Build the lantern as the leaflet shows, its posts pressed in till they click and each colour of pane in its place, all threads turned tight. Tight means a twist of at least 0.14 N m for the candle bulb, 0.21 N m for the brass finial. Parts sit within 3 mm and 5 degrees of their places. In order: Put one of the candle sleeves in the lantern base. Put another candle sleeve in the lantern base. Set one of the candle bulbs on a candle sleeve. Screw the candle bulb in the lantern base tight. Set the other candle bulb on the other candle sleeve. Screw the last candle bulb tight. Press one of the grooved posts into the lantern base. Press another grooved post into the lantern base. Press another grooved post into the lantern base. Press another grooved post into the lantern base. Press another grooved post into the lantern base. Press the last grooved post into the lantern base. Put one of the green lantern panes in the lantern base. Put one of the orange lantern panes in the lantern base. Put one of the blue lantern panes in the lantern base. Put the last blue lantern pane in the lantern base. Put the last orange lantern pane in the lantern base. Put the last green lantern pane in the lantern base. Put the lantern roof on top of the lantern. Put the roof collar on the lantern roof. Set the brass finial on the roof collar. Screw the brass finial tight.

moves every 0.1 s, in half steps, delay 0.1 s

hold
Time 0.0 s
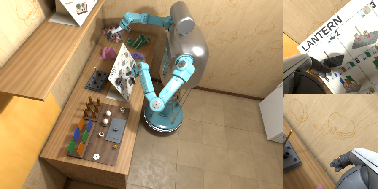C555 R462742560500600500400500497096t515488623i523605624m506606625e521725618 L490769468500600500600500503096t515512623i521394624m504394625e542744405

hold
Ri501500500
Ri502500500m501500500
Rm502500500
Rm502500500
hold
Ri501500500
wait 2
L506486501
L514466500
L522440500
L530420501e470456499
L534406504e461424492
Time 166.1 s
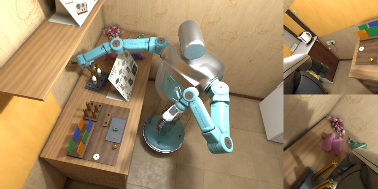C555 R413780512501600501530498596003t515533624i516559625m507544563e472710503 L549721364500600500577500564096t515512623i521394624m504394625e609705329

R502502500500504502500
R502504502498508502500
R502506502
R500508500
R500508500
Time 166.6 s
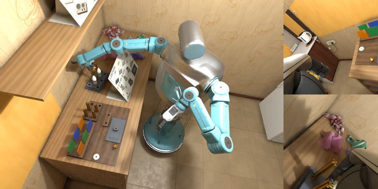C555 R413781512500600501533499594003t515533624i516559625m507544563e472710503 L549721364500600500577500564096t515512623i521394624m504394625e609705329

R500508500
R500510500
R500510500t502510497i501492497m500501499
R500508500
R500510498
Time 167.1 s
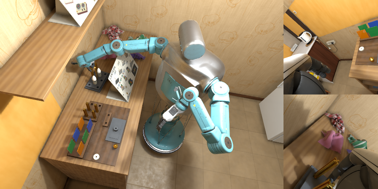C555 R413783512500600501533499594003t516534624i516559625m507545563e472712501 L549721364500600500577500564096t515512623i521394624m504394625e609705329

hold
hold
hold
R500498502
R500486502
R500478502
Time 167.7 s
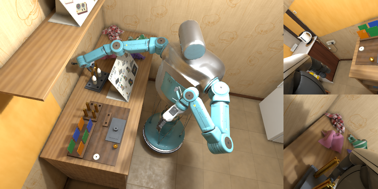C555 R413783512500600501533499594003t516534624i516559625m507545562e472712501 L549721364500600500577500564096t515512623i521394624m504394625e609705329

R500474500
hold
R500500498
R500508500
R500506500
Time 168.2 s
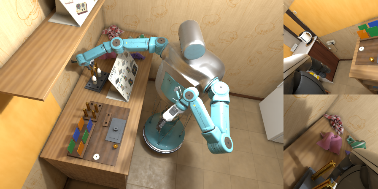C555 R413779512500600501533499594003t516534624i516559625m507545562e472710504 L549721364500600500577500564096t515512623i521394624m504394625e609705329

R500502500
hold
hold
R500502498
R500504498498498502500
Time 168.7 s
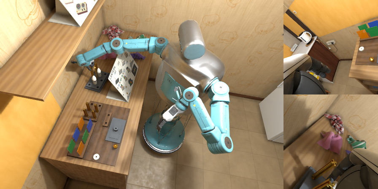C555 R413780512500600501533499594003t516534624i516559625m507545562e472710503 L549721364500600500577500564096t515512623i521394624m504394625e609705329

R500506498
R500506500500500500500
R500508500
R500508500
R500508500
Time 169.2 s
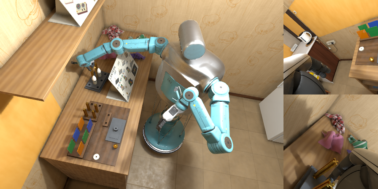C555 R413782512500600500532500595003t516534624i516559625m507545562e472711503 L549721364500600500577500564096t515512623i521394624m504394625e609705329

R500510500
R500510500
R500508500
hold
hold
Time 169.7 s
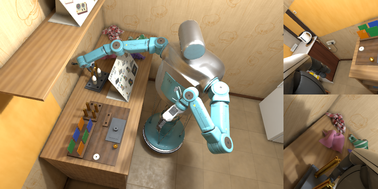C555 R413784512500600500532500595003t516534624i516559625m507545562e473713502 L549721364500600500577500564096t515512623i521394624m504394625e609705329

hold
R500508500t501515495i503485495m500500501
R500514500t502524490i504476490
R500520500t502525490
R500520500i503476489
R500526498t502524490m500500499
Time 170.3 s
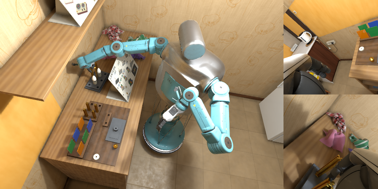C555 R413786512500600500533500595002t516535623i519559625m507545563e473715500 L549721364500600500577500564096t515512623i521394624m504394625e609705329

R500530498
R502528500
hold
hold
R502516498
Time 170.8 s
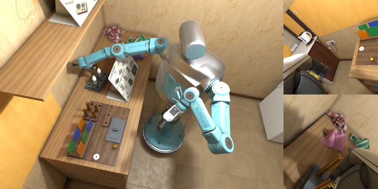C555 R413787512499600501533500595002t514535623i516558624m507545562e473717496 L550721364500600500577500564096t515512623i521394624m504394625e609705329

R502506498
R502498498
R502492500e496480516
Re500486510
hold
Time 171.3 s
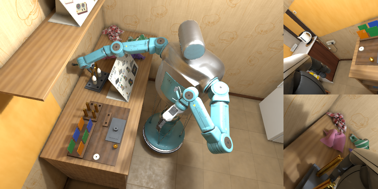C555 R413786512500600500532500595002t514534623i516558625m507545562e473714500 L549721364500600500577500564096t515512623i521394624m504394625e609705329

hold
R502494498
hold
Rt502513496i502488496
Rt499500500i500499500
Rt500499500i500501500
Rt500499500i500501500
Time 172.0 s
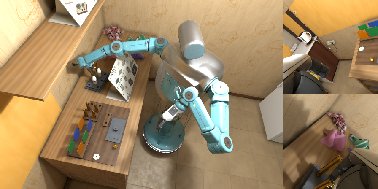C555 R413786512500600500532500595004t514533624i516559625m507545562e473714500 L549721364500600500577500564096t515512623i521394624m504394625e609705329

R500488500t500499499i500501499
R500470500t500498499i500502499
R500446498500496500500t500492500i499507500m500499504
R502424494500490500500i499509500
R504418486500482500500t501495501i500506501m499499508e504436550
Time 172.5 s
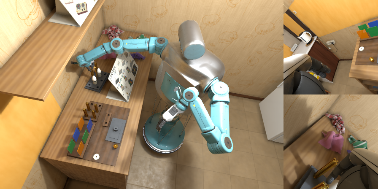C555 R413780512500600500531500595010t514530623i516564625m507545563e472709504 L549721364500600500577500564096t515512623i521394624m504394625e609705329

R508426476500472500500
R510442466500464500500m500500506
R510454458500462498500i500499500m500499503
R512468446500462498500m500500502
R516478436500462500500m500500502
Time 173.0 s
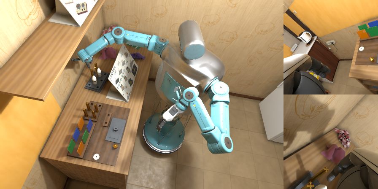C555 R415762505499600500506500600017t515524624i516570626m506543573e474696516 L549721364500600500577500564096t515512623i521394624m504394625e609705329

R518490428500462500500
R520498420500462498500
R520504414500462498500
R520508412500462500500
R522508410498462500500e494494470
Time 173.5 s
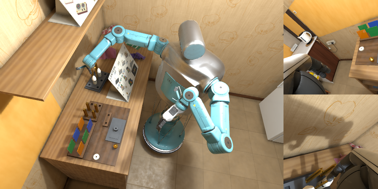C555 R419760486500600501472499596017t515524624i516570626m506543574e473694514 L549721364500600500577500564096t515512623i521394624m504394625e609705329

R522508410498462500500e494494466
R522508412500462500500e494496462
R522510412500462500500e494498458
R522510412500462498500e496496458
R522508412498462498500e496500456
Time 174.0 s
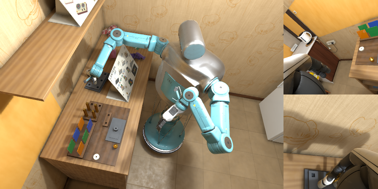C555 R425762462499600501441499581017t515524624i516570626m506543574e472693504 L549721364500600500577500564096t515512623i521394624m504394625e609705329

R522508414498462500500e498500458
R520510416500462500500
R518516424500460500500
R516522432498462500500
R514526442498462500500
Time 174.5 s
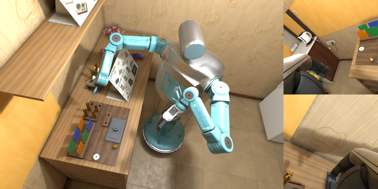C555 R430765441500600501417500556017t515524624i516570626m506543574e471694493 L549721364500600500577500564096t515512623i521394624m504394625e609705329

R512530452500462500500
R510540462500462500500
R508554472498464500500e500516494
R504562480498474500500
R502562490498486500500
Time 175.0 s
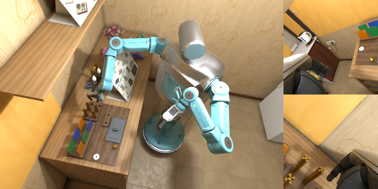C555 R433773429500600501404500528017t515524624i515570626m506543574e471698489 L549721364500600500577500564096t515512623i521394624m504394625e609705329

R500556498
R498546502
R498532502
hold
hold
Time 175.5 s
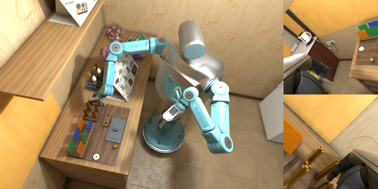C555 R433787428500600500402500519017t515524624i515570626m506543574e472705486 L549721364500600500577500564096t515512623i521394624m504394625e609705329

R500500500
R500500500
Rt500502500i500497500
Rt500504500i500495500
Rt500504500i500495500
Rt500504500i500494500
Rt500504500i500494500
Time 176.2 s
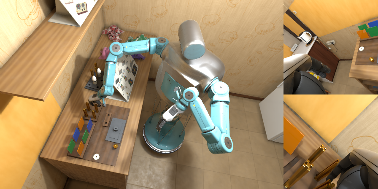C555 R433788427500600499402500519012t515528624i516565626m506543574e472705486 L549721364500600500577500564096t515512623i521394624m504394625e609705329

Rt500504500i500494500
Rt500504500i501494500
Rt500504500
Rt500503499i500496498m500500499
Rt501507498i501492497m500500497
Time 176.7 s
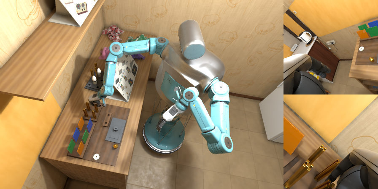C555 R433788427500600499402500519005t515531625i516559626m506543574e472705486 L549721364500600500577500564096t515512623i521394624m504394625e609705329

Rt501510497i502489496
Rm500500497
R502496500t501511497m500500497
R502482500m500500497
R500462500m500500497
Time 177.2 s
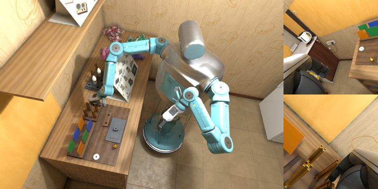C555 R433788427500600500402500519003t515532624i517558625m507543570e472705486 L549721364500600500577500564096t515512623i521394624m504394625e609705329

R500446506500506500500
R500438514502516500500m500500497e498464510
R500442524502526500500e498468506
R502452534500534500500m500500497e500472514
R502464550500540500500
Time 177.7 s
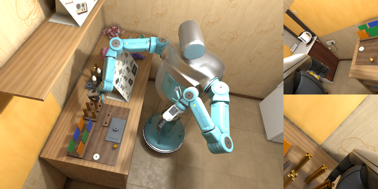C555 R433775430500600500404500529003t515532624i517558625m507544566e471698489 L549721364500600500577500564096t515512623i521394624m504394625e609705329

R502470562500542500500
R504482576502540500500m500501498
R504486586502540500500
R504492598502540500500
R504494604502540500500
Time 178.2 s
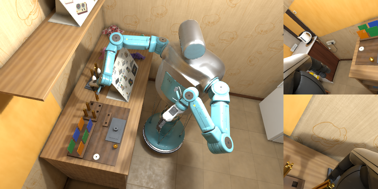C555 R434768447499600500421500561004t515532624i517558625m507544563e471695499 L549721364500600500577500564096t515512623i521394624m504394625e610705329

R504498608502540500500
R504498608500540500500e514498572
R504498608500540500500e518496572
R506498610502540500500
R506498610502540500500
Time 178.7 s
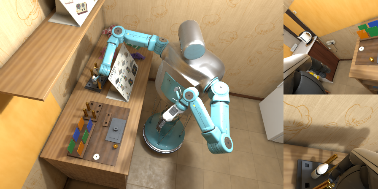C555 R435767472499600500444499583004t515532624i517558625m507545563e474695517 L549721364500600500577500564096t515512623i521394624m504394625e609705329

R504498608502540500500
R504498606502540498500
R504500604502540498500
R504504598502540500500
R504510588502540500500t503511497i501490497
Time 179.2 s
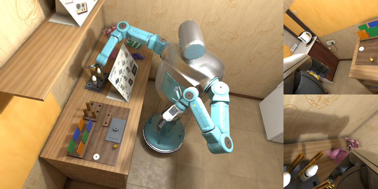C555 R437767503500600501481499598004t515532624i517558625m507545563e481698534 L549721364500600500577500564096t515512623i521394624m504394625e609705329

R504518574502540500500
R502524562500540500500
R502532550500538500500
R502538538500536500500
R500544524502526500500
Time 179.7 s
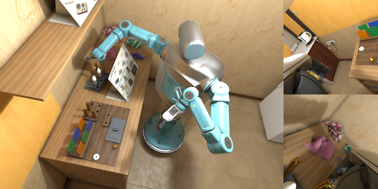C555 R438772522500600501517499599004t517533624i516558626m507545563e485700539 L549721364500600500577500564096t515512623i521394624m504394625e609705329

R500542512502516500500t500510497
R500526504e494500490
Re498494496
hold
hold
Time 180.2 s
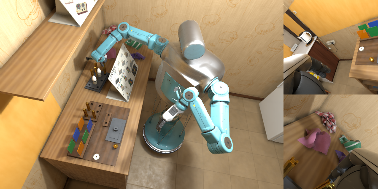C555 R438780525501600502530498595004t516533624i516558626m507545563e483701536 L549721364500600500577500564096t515512623i521394624m504394625e609705329

hold
R500502500500496500500
R502504500500492500500
R502506500
R502508500
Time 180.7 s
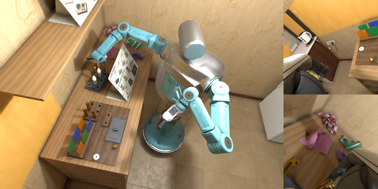C555 R438780525501600502527498596004t516533624i516558626m507545563e483701537 L549721364500600500577500564096t515512623i521394624m504394625e609705329

R500510500
R500510500
R500508500
R500508500
R500508500
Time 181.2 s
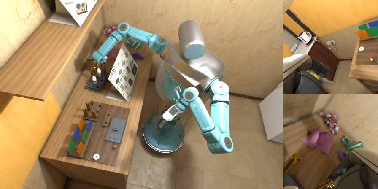C555 R438783525501600502526498596004t516533624i516558626m507545563e483701536 L549721364500600500577500564096t515512623i521394624m504394625e609705329

R500508500
hold
hold
hold
R500508500t501517494i503482493m500500501
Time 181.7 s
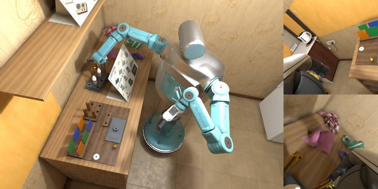C555 R438784525501600502526498596004t516533624i516558626m507545563e482702535 L549721364500600500577500564096t515512623i521394624m504394625e609705329

R500514500t502525490i504474488
R500518500t503526489i505474487
R500520500i504473487
R500526500m500500499
R500528502498498500500
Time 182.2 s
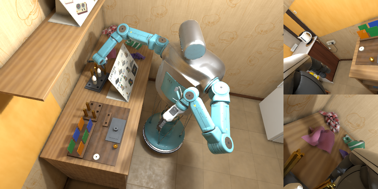C555 R438786525500600502526498596002t516534624i516557625m507545564e482703534 L549721364500600500577500564096t515512623i521394624m504394625e609705329

R500528500
hold
hold
R500516500
R500506500
R500500500
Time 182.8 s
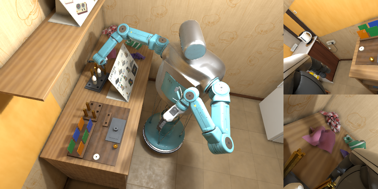C555 R438787525499600502526498597002t516534623i516557625m507545563e482703535 L550721364500600500577500564096t515512623i521394624m504394625e610705329

R500494500
R500494500
R500494500
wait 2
Rt501513496i502486495
Rt500501500i500499500
Rt500499500i500501500
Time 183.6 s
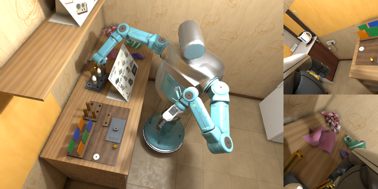C555 R438786525500600502526498597003t516534624i516558626m507545563e482702535 L549721364500600500577500564096t515512623i521394624m504394625e609705329

R502494498t500499500i500501500
R502478498t500499499i500501499
R500460498t500498499i500502499
R498444492500490500500t500492500i500510499m500500503
R496436482500478500500i499510500m500499504
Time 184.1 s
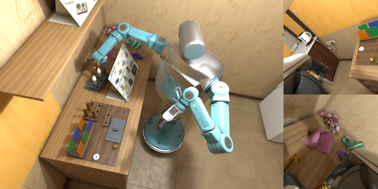C555 R438781525500600502526498597007t516531623i516561625m507545563e484701537 L549721364500600500577500564096t515512623i521394624m504394625e609705329

R494444470500470498500t500495501i499507500m500499508
R492458458500464498500i500501500m500499507
R488470446500462498500m499500506
R486476434500460500500i500499500m500500502
R484484420500460500500m500500502e476484466
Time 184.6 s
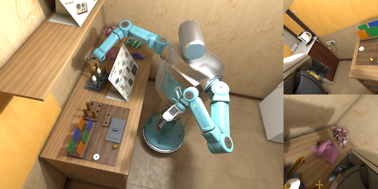C555 R436769518500600501502499600018t515524624i515570625m507543571e485699539 L549721364500600500577500564096t515512623i521394624m504394625e609705329

R480490410500460500500
R478494402500462500500
R478498396498462500500
R478500394498462500500
R478498394498460500500
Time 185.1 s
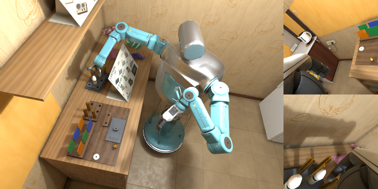C555 R431766493500600501464499593017t515524624i515569625m507543574e478696526 L549721364500600500577500564096t515512623i521394624m504394625e609705328

R478498394498460500500
R478498396498460500500e482492432
R478498394498462500500e486490430
R478498394500462500500
R478502396500460500500
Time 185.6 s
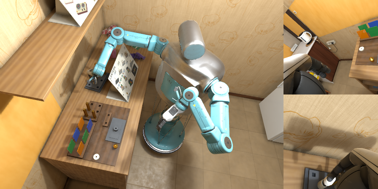C555 R425765465500600501434500575017t515524624i515569625m507543574e472694508 L549721364500600500577500564096t515512623i521394624m504394625e609705329

R478504402498460500500
R480508412498460502500
R484514422498462502500
R486522434498462500500e502506464
R488530446498460500500
